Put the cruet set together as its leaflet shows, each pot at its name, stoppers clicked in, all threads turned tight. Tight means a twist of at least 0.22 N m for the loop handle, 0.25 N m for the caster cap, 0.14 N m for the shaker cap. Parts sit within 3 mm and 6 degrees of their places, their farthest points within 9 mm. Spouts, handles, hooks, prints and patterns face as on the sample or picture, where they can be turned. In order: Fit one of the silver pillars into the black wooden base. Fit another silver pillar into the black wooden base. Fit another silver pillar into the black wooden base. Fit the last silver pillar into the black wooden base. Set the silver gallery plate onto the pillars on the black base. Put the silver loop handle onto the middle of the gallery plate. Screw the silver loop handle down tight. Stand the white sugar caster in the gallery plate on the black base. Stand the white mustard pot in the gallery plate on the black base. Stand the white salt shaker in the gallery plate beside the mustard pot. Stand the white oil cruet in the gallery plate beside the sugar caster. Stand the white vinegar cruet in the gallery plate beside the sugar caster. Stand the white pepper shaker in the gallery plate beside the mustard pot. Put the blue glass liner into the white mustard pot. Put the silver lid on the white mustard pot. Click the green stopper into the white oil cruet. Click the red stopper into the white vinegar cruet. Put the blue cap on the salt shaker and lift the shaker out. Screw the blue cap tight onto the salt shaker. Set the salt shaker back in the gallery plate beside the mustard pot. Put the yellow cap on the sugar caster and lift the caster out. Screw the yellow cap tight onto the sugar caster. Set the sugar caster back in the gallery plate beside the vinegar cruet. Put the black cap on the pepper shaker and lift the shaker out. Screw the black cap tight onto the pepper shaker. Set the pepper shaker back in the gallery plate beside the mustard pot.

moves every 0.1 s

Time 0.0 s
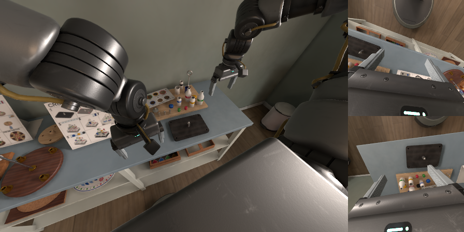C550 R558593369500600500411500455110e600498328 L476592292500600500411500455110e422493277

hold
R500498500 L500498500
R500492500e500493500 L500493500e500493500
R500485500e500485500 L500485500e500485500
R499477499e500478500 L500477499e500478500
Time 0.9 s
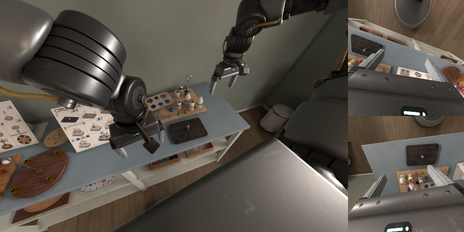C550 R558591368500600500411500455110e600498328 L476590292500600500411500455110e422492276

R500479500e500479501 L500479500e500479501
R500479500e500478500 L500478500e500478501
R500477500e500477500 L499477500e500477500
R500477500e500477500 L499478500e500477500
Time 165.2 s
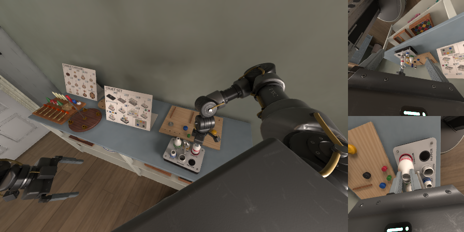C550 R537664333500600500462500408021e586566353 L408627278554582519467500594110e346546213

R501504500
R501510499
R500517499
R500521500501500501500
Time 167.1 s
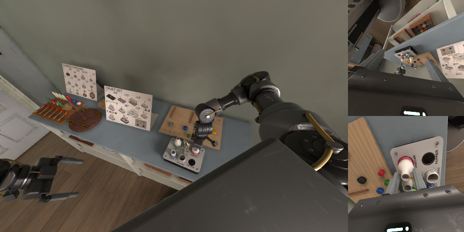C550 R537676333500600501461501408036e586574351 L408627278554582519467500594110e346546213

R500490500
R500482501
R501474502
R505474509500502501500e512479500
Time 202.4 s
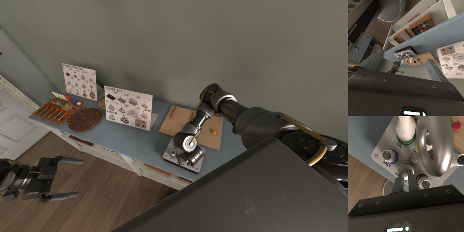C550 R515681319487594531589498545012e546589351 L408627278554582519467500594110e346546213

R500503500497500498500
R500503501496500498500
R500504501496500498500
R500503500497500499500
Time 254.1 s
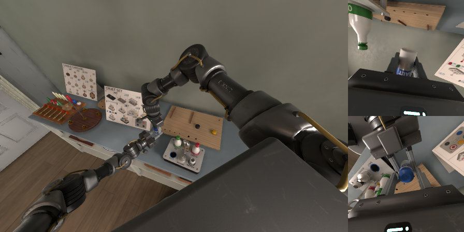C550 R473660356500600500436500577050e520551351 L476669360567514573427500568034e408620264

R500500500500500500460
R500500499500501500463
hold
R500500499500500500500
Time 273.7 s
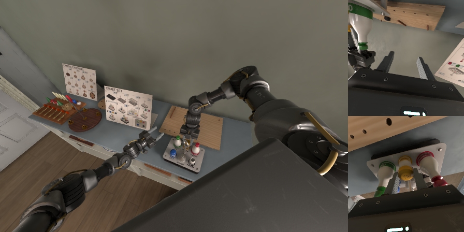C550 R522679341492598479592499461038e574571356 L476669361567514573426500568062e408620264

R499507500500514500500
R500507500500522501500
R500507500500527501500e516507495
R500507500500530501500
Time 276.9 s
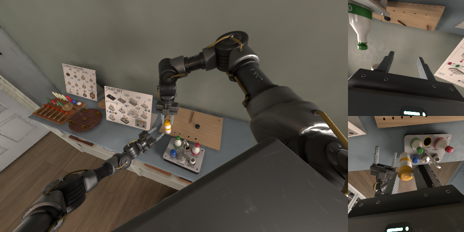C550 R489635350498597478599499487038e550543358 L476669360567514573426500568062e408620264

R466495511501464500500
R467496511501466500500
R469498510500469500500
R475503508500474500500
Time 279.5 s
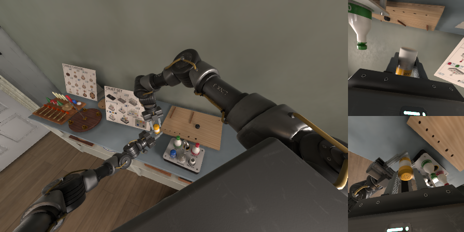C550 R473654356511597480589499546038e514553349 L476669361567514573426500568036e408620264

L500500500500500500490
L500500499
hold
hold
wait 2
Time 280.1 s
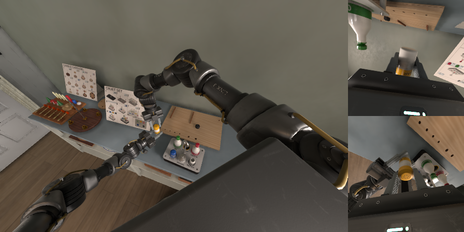C550 R473654356511597480589499546038e514553349 L476669361567514573426500567036e408620264

R500499500500511500500
R500499500500524500500
R500500500500539500500e525507511
R500500501500548500500
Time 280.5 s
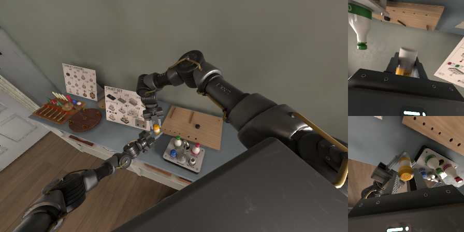C550 R473654356505597478598499519038e520555351 L476669361567515573426500568036e408620264

R500500501500553500500
R500499501500555500500
R500499501500555500500 L500499499501500499500
R500499501500554500500
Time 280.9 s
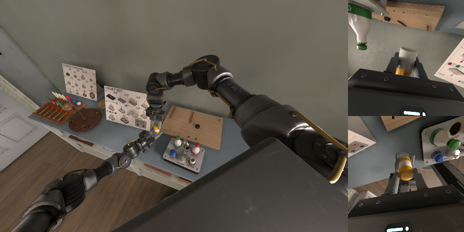C550 R472654356489597480586499449038e534561355 L476669361567515573427500568036e408619264

R500500501500555500500e531516504
R500500501500555500500
R500500501500555500500
R501500501499555501500e514513500
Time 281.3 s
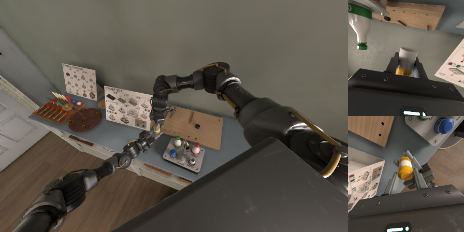C550 R472654356479598493529500404038e544568356 L476669361567514573427500568036e408620264

R501500501499555501500
R501499501499555501500
R501500501500555500500
R501500500500553500500e486501498 L498500500
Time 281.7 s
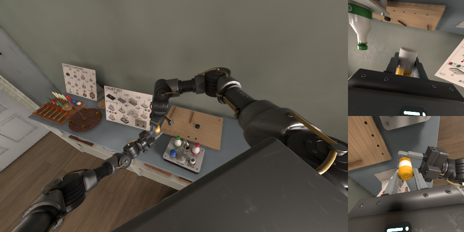C550 R472654357479597510456499410038e544572356 L477669361567514573427499568036e408620264

R501500500500545501500e483492499
R501500500500535501515
R501499500499520500500
R501499499499509500500
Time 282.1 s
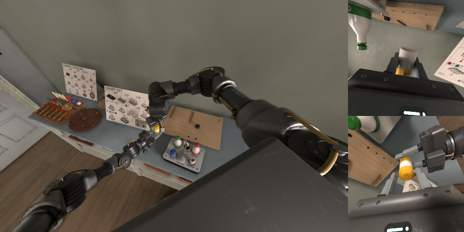C550 R473654357486597518420499440049e539570355 L476669361567514573426499568036e408620264

R500500499
hold
hold
hold
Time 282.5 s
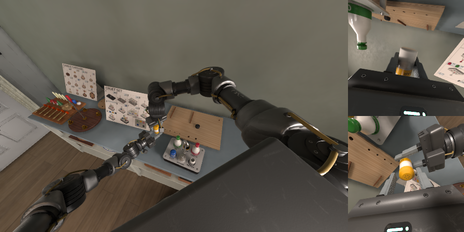C550 R473654357486597518417499444053e539570355 L476669361567514573426500568036e408620264

R500500500500487500500
R500500500500474500500
R500500500500459500500
R500500499500449500500e516491504
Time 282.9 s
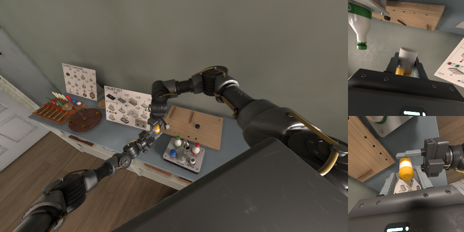C550 R472654357481597511446499416053e542570356 L476669361567514573426500568036e408620264

R499500499500443500500
R499500499501442500500
R499500499501442500500
R500501499500441500500e491486500
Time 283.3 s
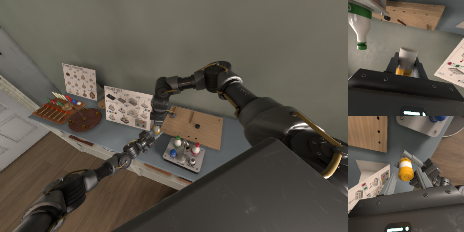C550 R472654357478597495522500402053e545566357 L476669361567514573426500568036e408620264

R500501499500441500500
R500500499500442500500
R500500499500442500500
R501500499500441500500e464482492
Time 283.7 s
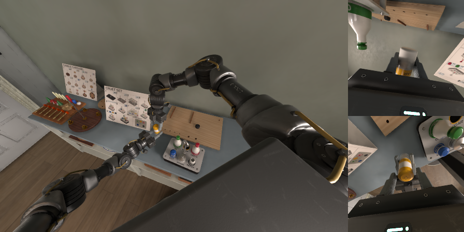C550 R472655356487597482579499439053e535560356 L476669361567514573426500568036e408620264

R501500499500441500500
R501500499501442500500
R501500499501442500500
R501500500500442500500e463492484
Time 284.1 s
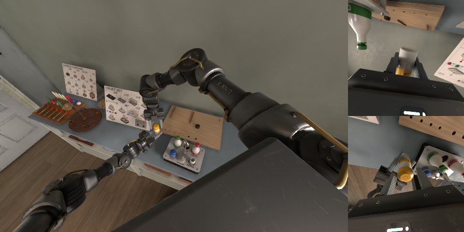C550 R473655356506597478597500524053e520554351 L476669361567514573426500568036e408620264

R501500501500442500500e469499485
R501501500500442500500e474501487
R501501500500441500500e479500488
R501501500500442500500
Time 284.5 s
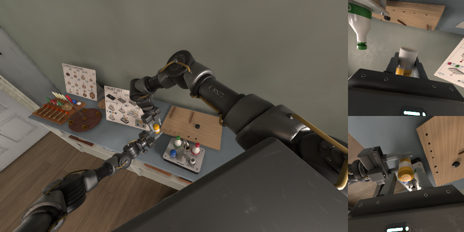C550 R473655356519597488552500586053e509553346 L476669361567514573426500568036e408620264

R500500500500442500500e489496494
R500499500500441500500e495496499
R500500501500441500500
R500500502500442500500e504493504
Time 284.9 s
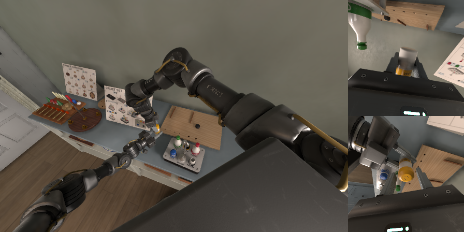C550 R473655357521597506475500597053e506551344 L476669361567514573426500568036e408620264

R500501500500442500500e510496507
R500501500500441500500e515496509
R500500500500442500500e518498510
R500500500500444500500e524503513
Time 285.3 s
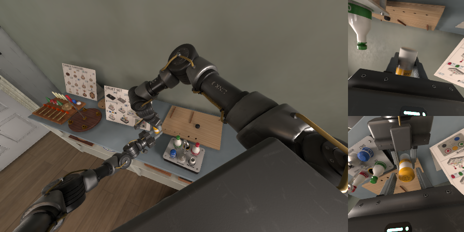C550 R473655357511597520413500550053e511549347 L476669361567514573426500568036e408620264

R500500500500452500500
R500501500500463500460
R500500500500479500460
R499500499500491500460
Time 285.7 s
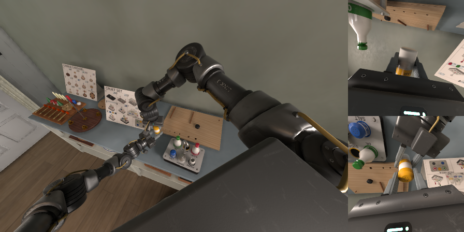C550 R472656357501597522400499508038e517549350 L476669361567514573426500568036e408620264

R500500499500499500490
R500500500500501500490
R501500500500501500490
hold
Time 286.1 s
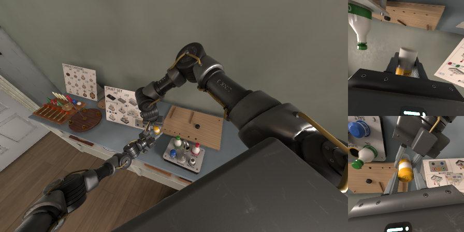C550 R472656357501597523400499508038e518549350 L476669361567514573427500568036e409620264

hold
hold
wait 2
R501500500500512499500
R501500500500525499500
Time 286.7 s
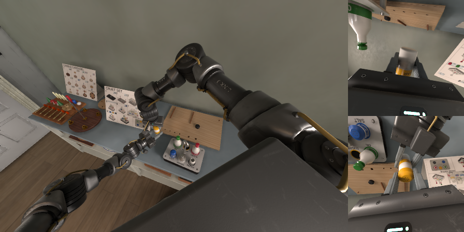C550 R472656357503597522402499518038e517550350 L476669361567514573426500568036e408620264

R501500500500541500500
R500500499500551500500
R501500499500556500500
R501500499500557500500e486512493
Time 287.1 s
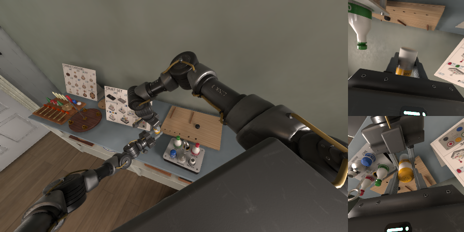C550 R473656357515597516428500570038e512555348 L476669361567514573426500568036e409620264

R501500499500557500500e487504492
R501500499500558500500
R500500499500557500500e495504496
R501500499500558501500 Le499500500
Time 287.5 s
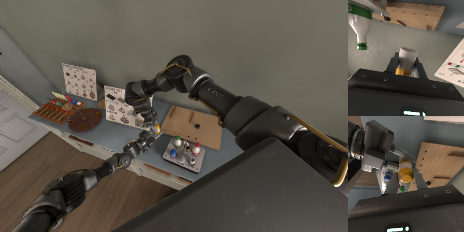C550 R473655357522597499508500600038e508556345 L476668361567514573426500568036e408619264

R500500499500557501500e505503504
R500499499500558501500
R500501499499558501500e518505509
R500500499499558501500
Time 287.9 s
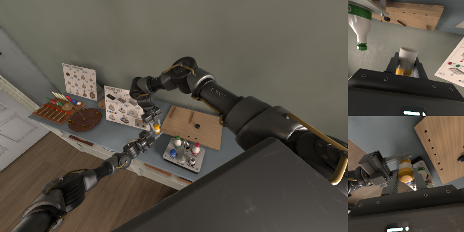C550 R473656356514597483576500565038e512559347 L476669361567515573427499568036e408619264

R500500499500558501500e530506515
R500500499500558500500
R500500500500557501500e537509515
R500500500500557501500
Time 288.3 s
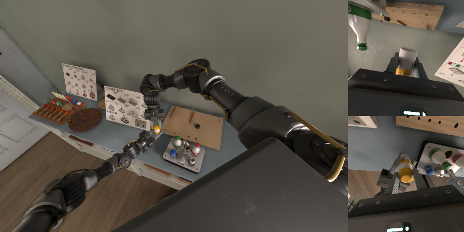C550 R473656356498597478600500492038e524563352 L476669361567514573427499568036e408619264

R500500500500558501500
R500500500500557501500
R500500500500557501500
R500500500500557500500
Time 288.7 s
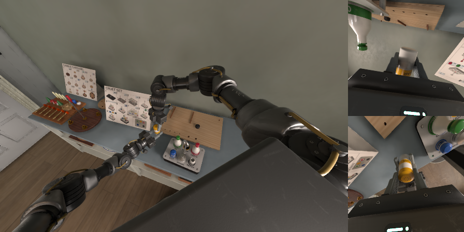C550 R472656356483597485565500424038e539569355 L476669361567514573427499568036e408620264

R500500500500558500500e525517500
R500500500501559500500
R500500500501558500500
R500500501500558500500e503510498
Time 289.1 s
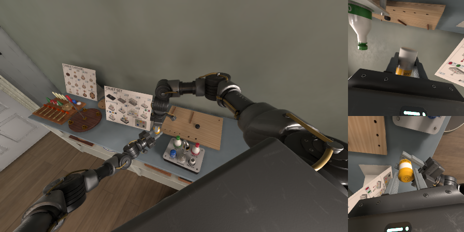C550 R472656356478597501492500400038e546576355 L476669361567513573427499568036e408620264

R500500501500558501500e493501499
R500500501501556500500e484488501
R500500500501548500500e481486501
R501499500500537500515e482484501
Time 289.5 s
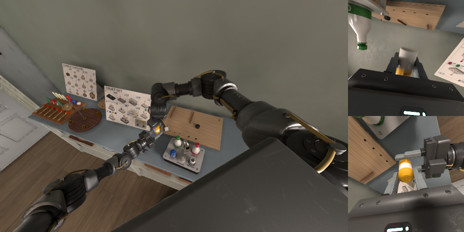C550 R472656357484597516429500429038e542573355 L476669361567513573427499568036e409620264

R501500500500522500500
hold
hold
R500499500
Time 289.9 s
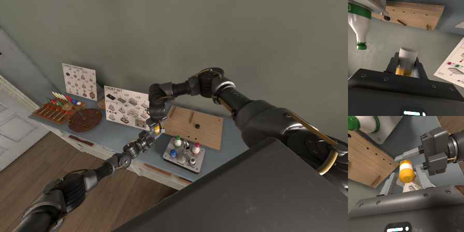C550 R473656357486597518421500439053e539571355 L476669361567514573426500568036e408620264

hold
hold
hold
R500500500500488500500
R500500500500475500500
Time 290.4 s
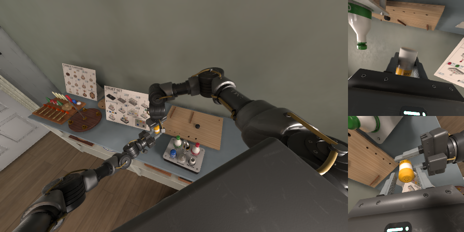C550 R473656357485597517424500435053e540571355 L476669361567514573426500568036e408620264

R500500499500460500500e515492504
R500499499500449500500
R500499499500443500500
R500500499500443500500
